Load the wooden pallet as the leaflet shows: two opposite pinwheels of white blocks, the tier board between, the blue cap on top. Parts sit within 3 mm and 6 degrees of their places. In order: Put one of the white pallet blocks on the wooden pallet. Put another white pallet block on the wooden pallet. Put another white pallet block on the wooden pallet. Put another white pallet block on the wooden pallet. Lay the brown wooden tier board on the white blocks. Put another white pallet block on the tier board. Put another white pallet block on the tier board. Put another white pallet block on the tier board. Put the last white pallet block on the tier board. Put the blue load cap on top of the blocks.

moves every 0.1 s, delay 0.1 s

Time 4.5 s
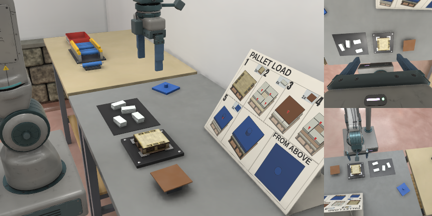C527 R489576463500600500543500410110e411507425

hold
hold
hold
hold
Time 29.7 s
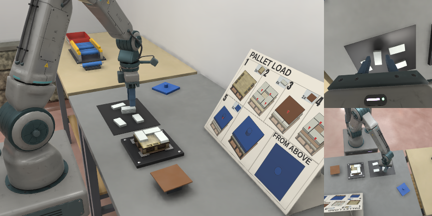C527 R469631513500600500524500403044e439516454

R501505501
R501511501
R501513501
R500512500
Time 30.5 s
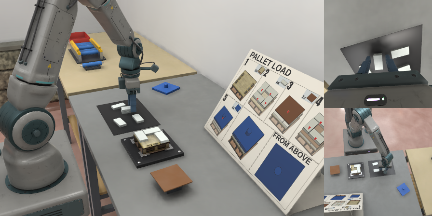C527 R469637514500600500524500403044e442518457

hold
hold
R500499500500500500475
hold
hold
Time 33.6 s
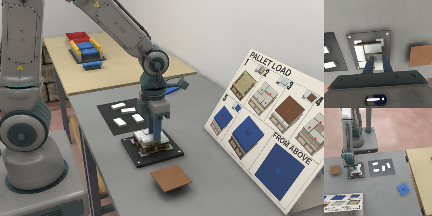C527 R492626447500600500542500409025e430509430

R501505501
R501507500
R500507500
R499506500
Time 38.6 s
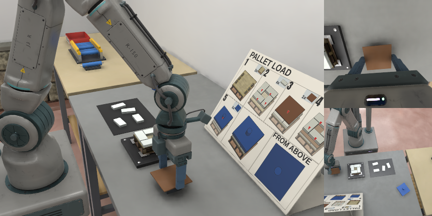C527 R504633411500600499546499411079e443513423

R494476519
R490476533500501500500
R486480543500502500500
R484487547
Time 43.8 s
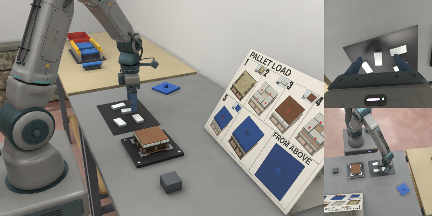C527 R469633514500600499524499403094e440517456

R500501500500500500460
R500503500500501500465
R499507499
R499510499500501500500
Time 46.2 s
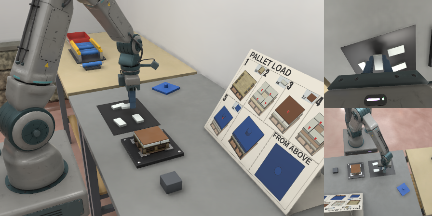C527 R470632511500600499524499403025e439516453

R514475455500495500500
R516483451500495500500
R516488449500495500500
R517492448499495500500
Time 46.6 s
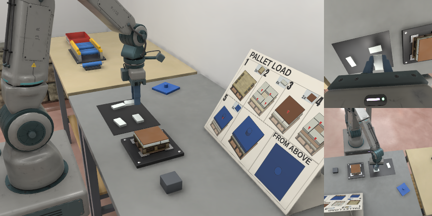C527 R476621492500600500531500405025e430510440

R516496449499495500500
R516501450499496500500
R515505452500496500500
R512509463500497500500
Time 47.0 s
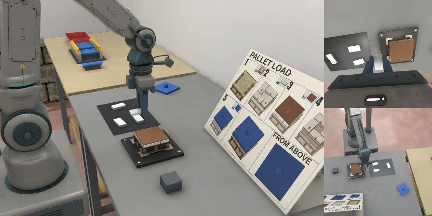C527 R483619471500600500538500407025e424509432

R508511476499498500500
R504509489
R501504497
hold
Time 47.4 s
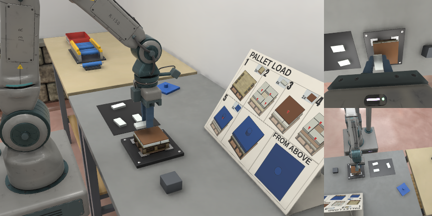C527 R487623460500600500541500409025e426509431

hold
hold
R500503500500499500500
R500505500
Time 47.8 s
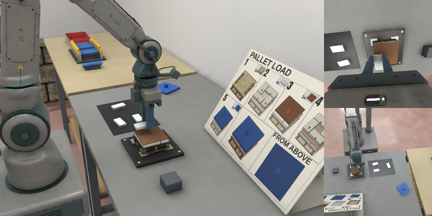C527 R487623460500600499541499409025e426509431

R500507500
R500507500
R500506500
R500505500
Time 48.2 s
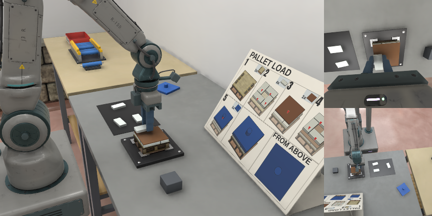C527 R487626460500600499542499409025e428509432

R500503500
R500502500
hold
hold
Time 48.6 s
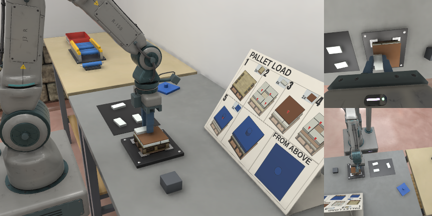C527 R487628460500600499542499409025e429509432

hold
R500500499500500500519
hold
hold
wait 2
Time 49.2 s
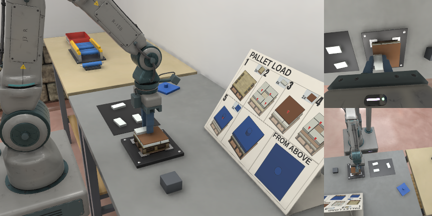C527 R487628459500600499542499409026e429509432

hold
hold
hold
R498491504
R495483510500499500500
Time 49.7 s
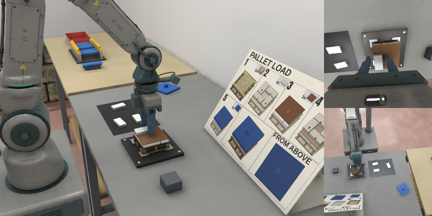C527 R487627460500600499542499409044e429509432

R487483524500498500500
R479488538500497500500
R474492547500497500500
R473495548501497500500
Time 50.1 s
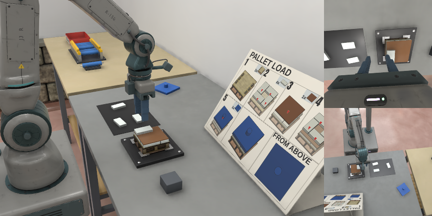C527 R481621469500600499544499410044e424509432

R473499548501496500500
R473501549500496501500
R473504549500497501500
R473506548501497500500
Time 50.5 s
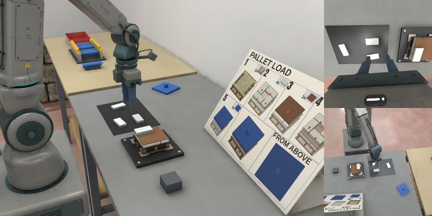C527 R468620492500600499549499413044e425509437

R473509547501496500500
R474512546500496501500
R477518542500497501500
R480521535501498500500e518512528
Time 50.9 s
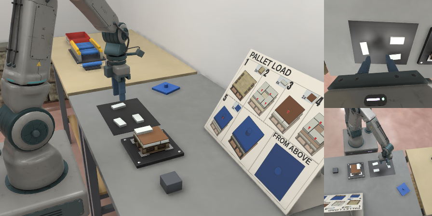C527 R457625512500600499553499415044e431512447

R487521523501498500500
R494518512501498500500
R498510505
hold
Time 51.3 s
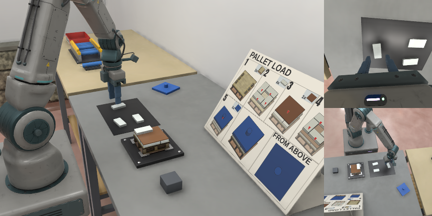C527 R452633520500600499556499417044e437516457

hold
hold
R500500500
R500503499
R500508499
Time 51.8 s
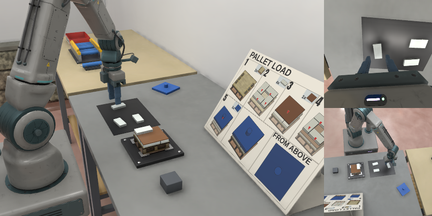C527 R452633521500600500556500417044e437516457

R500512499500499500500
R500513499
R500511499
R500507500
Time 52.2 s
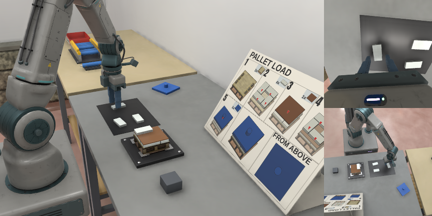C527 R452638520500600500557500418044e439518460

R500503500
R500501500
hold
hold
R500500500500500500475
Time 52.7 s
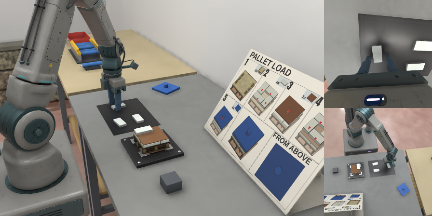C527 R452640520500600500557500418044e439518461

hold
hold
hold
hold
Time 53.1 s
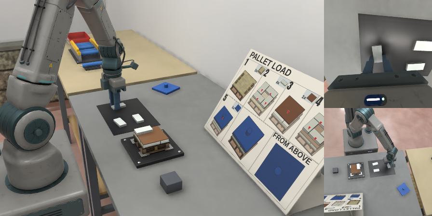C527 R452640520500600500557500418025e439518461

hold
R501490498500501500490
R504479493
R510470481500502500500
R517469469500502500500
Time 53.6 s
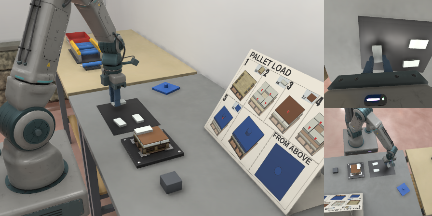C527 R453634518500600500556500417025e438517457

R522472460500503500500
R524478456499503500500
R525484454499503500500
R525488453499503500500
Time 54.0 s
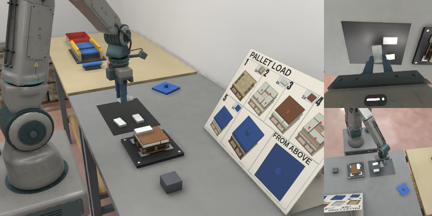C527 R463623501500600500552500415025e430511443

R526490452500503500500
R526492452500503500500
R526495451499503500500
R526497451499503500500
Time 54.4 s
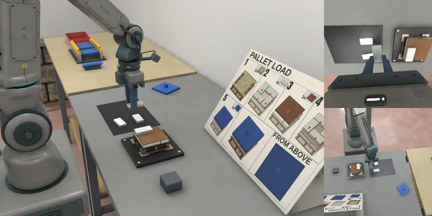C527 R474619481500600500548500412025e423508434

R527499452499503499500
R527501452499503499500
R525504452500503500500
R524506455500503500500
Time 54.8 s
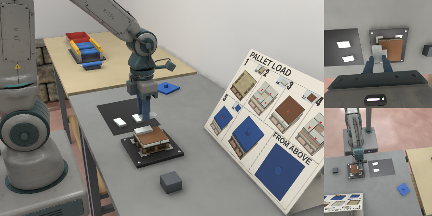C527 R485619461500600500544500410025e422508430

R518509465499503500500
R512510477
R506507489
R502503497500500499500
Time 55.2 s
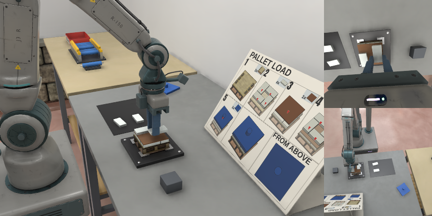C527 R492623448499600500541500409025e427509429

R500501500
hold
hold
R500503501
R500505501
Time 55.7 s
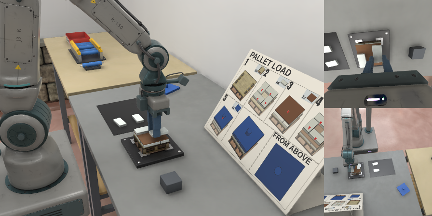C527 R492623447500600500541500409025e427509429

R500507501
R500507500
R500506500
R500505500
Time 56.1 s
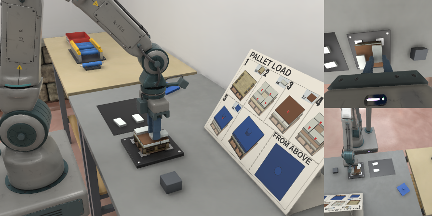C527 R492626448500600500541500409025e429509430

R500504500
hold
hold
hold
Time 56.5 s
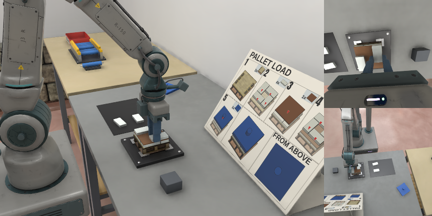C527 R492628448500600500541500409025e431509430

R500500500500500500519
hold
hold
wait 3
R498492502500503500500
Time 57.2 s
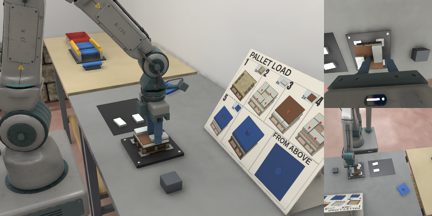C527 R492628448500600500541500409044e431509430

R496485505500506500500
R491484512500511500500
R487488519500516500500
R484492523500518500500
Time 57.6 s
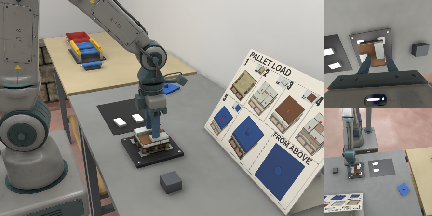C527 R490623450500600500533500406044e426509430

R482495524500519501500
R483497524500519501500
R483498524500519500500
R483499524500519500500
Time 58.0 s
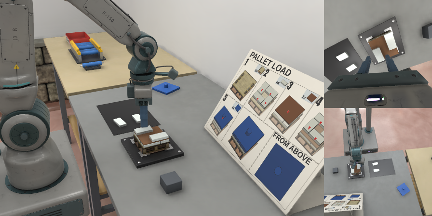C527 R483620460500600499506499400044e421508430

R482500524501519500500
R483501524501519501500
R483502525500519501500
R483503525500519500500
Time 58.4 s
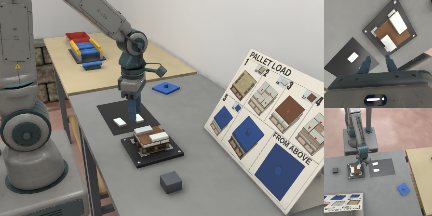C527 R476620469500600499482499402044e419508431

R483504524500519500500
R483505523501519500500
R484507524501519500500
R483509523500519501500
